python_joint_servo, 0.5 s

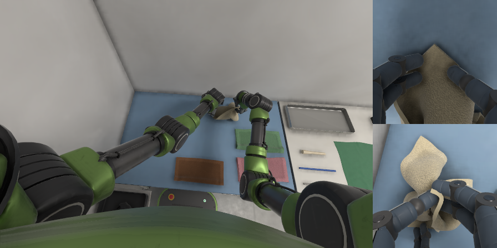R joints 7 9 90 30 -56 131, 634 -235 898, 24 0 -97, -82 -53 -20, 0, tips 0 -5 141, 12 5 144, -12 7 144. L joints -32 39 34 -14 -34 -160, 646 -108 820, 0 0 -100, 94 -34 0, 28, tips 0 23 145, 12 -21 146, -12 -22 146. Torso joints 706. Base. Head 6 63. Camera 98 5 1692, 45 5 -89, 10 -99 0
right.servo_j([0.115, 0.163, 1.570, 0.531, -0.973, 2.292])
right.gripper.move(0.000)
right.move_thumb(0.000, -0.005, 0.141)
right.move_index(0.012, 0.005, 0.144)
right.move_middle(-0.012, 0.007, 0.144)
left.servo_j([-0.550, 0.685, 0.586, -0.238, -0.594, -2.787])
left.gripper.move(0.028)
left.move_thumb(0.000, 0.023, 0.145)
left.move_index(0.012, -0.021, 0.146)
left.move_middle(-0.012, -0.022, 0.146)
torso.move(0.706)
base.move(0.000, 0.000, 0.000)
head.move(0.101, 1.100)

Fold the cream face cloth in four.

right.servo_j([0.115, 0.166, 1.564, 0.532, -0.972, 2.292])
right.move_thumb(0.000, 0.016, 0.128)
right.move_index(0.012, -0.012, 0.135)
right.move_middle(-0.012, -0.012, 0.135)
left.servo_j([-0.549, 0.710, 0.520, -0.251, -0.555, -2.771])
left.move_thumb(0.000, 0.023, 0.146)
left.move_index(0.012, -0.022, 0.147)
left.move_middle(-0.012, -0.022, 0.147)
head.move(0.103, 1.100)
